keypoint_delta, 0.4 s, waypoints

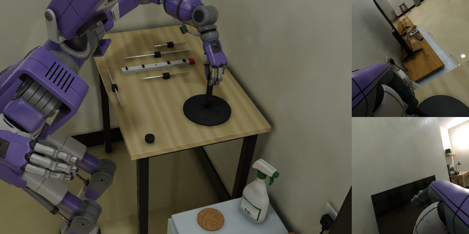R -202 631 611, 78 55 30, 56 -40 -73, 96, tips 15 -12 123, 21 106 124, 4 106 125, -13 107 122. L 165 856 1222, 0 100 -1, -44 1 90, 14, tips 15 -32 124, 23 -60 125, 7 -61 125, -11 -43 56. Base. Camera 997, 3 65 76, 100 -5 0

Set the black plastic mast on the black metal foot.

L500503499506500491494501515t503469486i498515493m498515492r500500500 B500500500
